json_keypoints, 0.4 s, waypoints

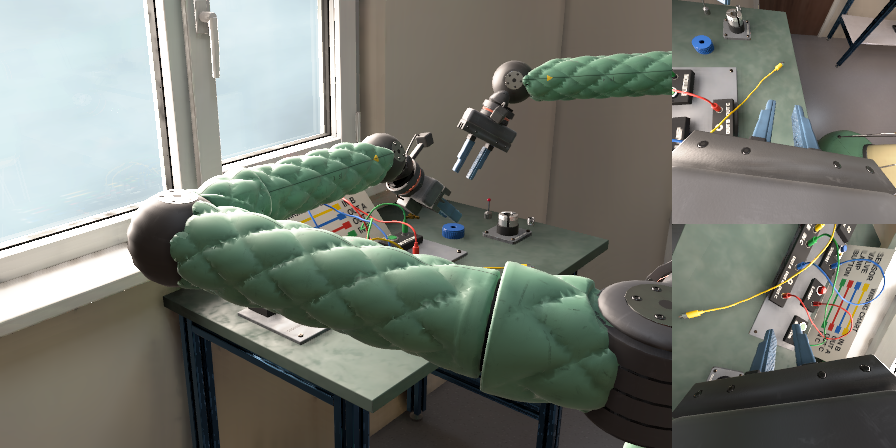R 813 -263 215, 17 46 -87, 51 71 48, 24. L 705 -111 183, -8 -76 -64, -99 10 0, 24. Camera -236 844 666, 76 -55 -35, -59 -80 -2
{"right": {"points": [793.0, -318.4, 319.3, 802.3, -278.2, 204.5, 824.5, -247.1, 225.5]}, "left": {"points": [714.9, -20.0, 260.5, 683.0, -109.0, 183.3, 727.0, -113.6, 183.1]}}

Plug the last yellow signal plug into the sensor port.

{"right": {"points": [819.1, -460.4, 327.0, 811.2, -399.6, 221.6, 847.0, -381.2, 238.6]}, "left": {"points": [735.1, -168.6, 234.5, 681.2, -246.8, 157.9, 722.4, -262.8, 158.0]}}
